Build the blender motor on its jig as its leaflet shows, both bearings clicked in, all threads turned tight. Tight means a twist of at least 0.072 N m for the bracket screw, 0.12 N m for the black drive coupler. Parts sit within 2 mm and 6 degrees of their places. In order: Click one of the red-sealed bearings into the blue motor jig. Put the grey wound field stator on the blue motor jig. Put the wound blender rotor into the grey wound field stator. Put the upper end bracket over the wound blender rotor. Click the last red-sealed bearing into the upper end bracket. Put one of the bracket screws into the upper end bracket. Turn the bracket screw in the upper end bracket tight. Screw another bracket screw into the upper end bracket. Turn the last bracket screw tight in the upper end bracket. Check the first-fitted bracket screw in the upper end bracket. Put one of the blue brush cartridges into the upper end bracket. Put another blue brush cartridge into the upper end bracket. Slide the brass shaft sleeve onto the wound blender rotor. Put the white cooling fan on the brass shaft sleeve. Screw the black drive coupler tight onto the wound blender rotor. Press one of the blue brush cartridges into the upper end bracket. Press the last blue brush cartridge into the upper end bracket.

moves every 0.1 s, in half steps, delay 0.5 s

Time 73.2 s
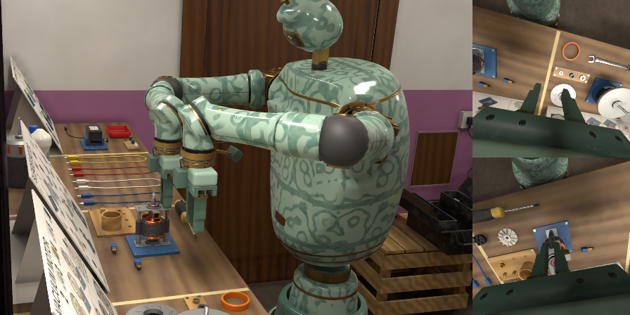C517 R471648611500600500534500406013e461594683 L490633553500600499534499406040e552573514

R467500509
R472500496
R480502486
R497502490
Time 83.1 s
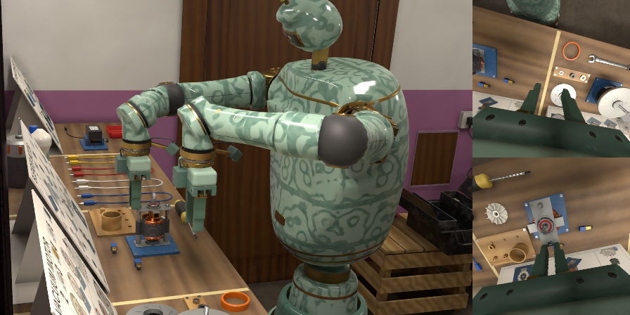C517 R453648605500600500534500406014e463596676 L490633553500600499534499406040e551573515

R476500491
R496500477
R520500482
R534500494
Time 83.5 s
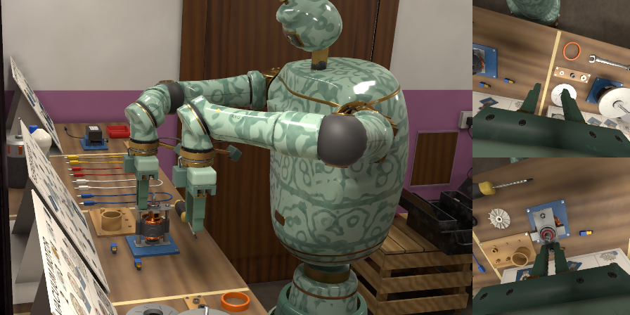C517 R457648608500600500535500406014e462596680 L490633553500600500534500406040e552573514

R527498514e495508519
R505498526
R479498522
R465500508
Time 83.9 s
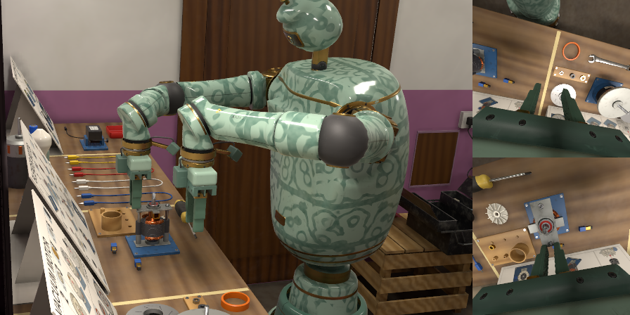C517 R454648605500600500534500406014e463596676 L490633553500600499534499406040e551573515

R474500490
R496500477
R520500482
R534500494
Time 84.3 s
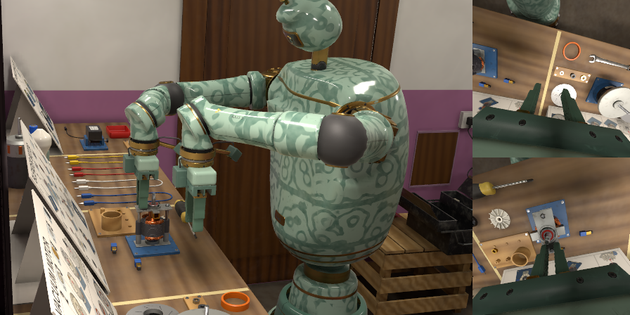C517 R457647608500600500535500406014e462597680 L490633553500600500534500406040e552573514

R527498514
R507498526
R479498522
R465500508
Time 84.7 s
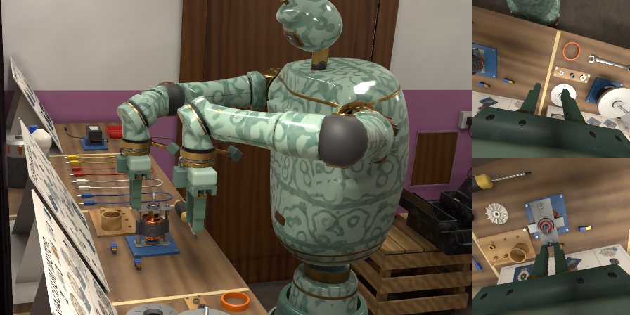C517 R454648605500600500534500406014e464597676 L490633553500600499534499406040e551573515

R474500490
R496500477
R522500483
R534500494
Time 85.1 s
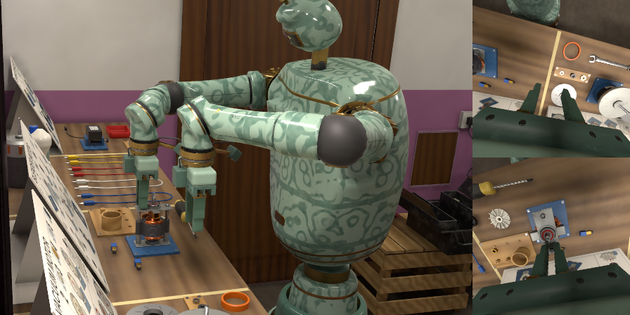C517 R457647608500600500535500406014e462597680 L490633553500600500534500406040e552573514

R525500514
R505500526
R479500522
R466500511e500510506
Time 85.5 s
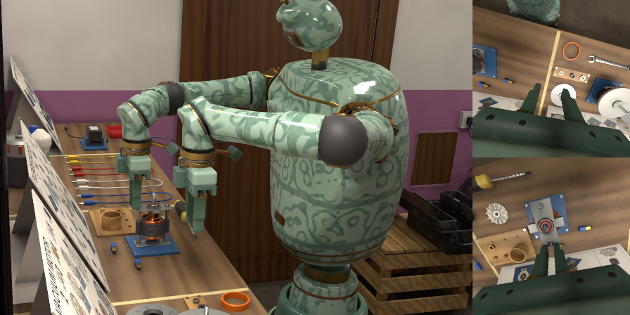C517 R454648605500600500534500406014e463596676 L490633553500600499534499406040e551573515

R469500509
hold
R486500514
hold
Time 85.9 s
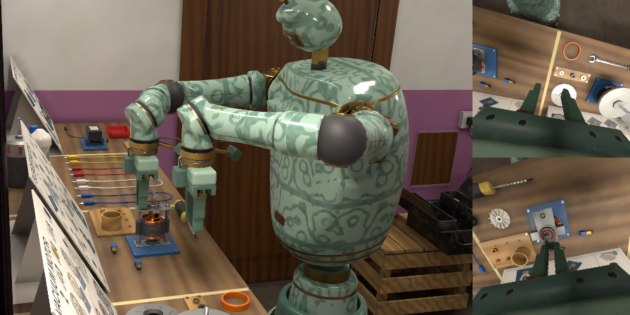C517 R457648608500600500535500406014e462596680 L490633553500600500534500406040e552573514

hold
R493500495
R503500482
R521500484
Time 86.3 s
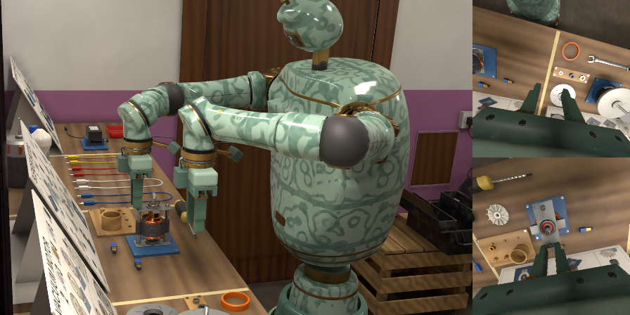C517 R454647607502600499534498406015e463597680 L491633552500600500534500406040e552573514

R534498496
R525498514
R505498526
R479498522
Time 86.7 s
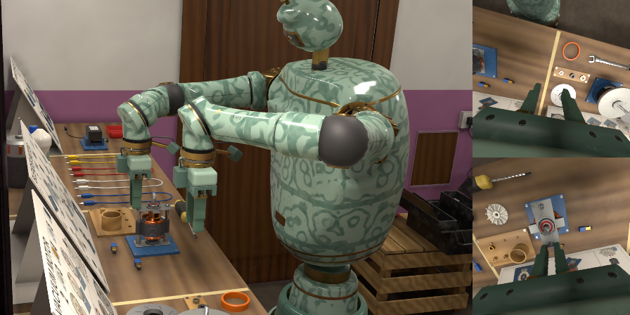C517 R453648606501600500534499406012e463597677 L490633553500600499534499406040e551573515

R465500508
R474500490
R495500479
R522500483
